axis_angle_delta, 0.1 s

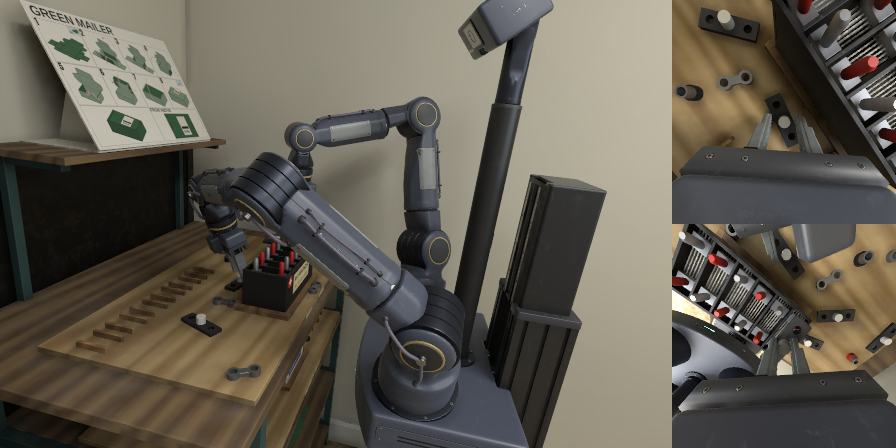R 389 -111 153, 0 0 -100, 69 -73 0, 17. L 497 -31 50, -22 -26 -94, -76 65 0, 36. Base. Camera 131 786 449, 16 -94 -29, -98 -20 10

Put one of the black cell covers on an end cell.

right position: 0.0 0.0 -1.4; rotation: 0.08 0.10 -0.99 0.2; gripper: 0.9
left position: 0.0 0.1 -1.2; rotation: -0.14 0.98 0.12 0.2
base: 0.0 0.0 0.0
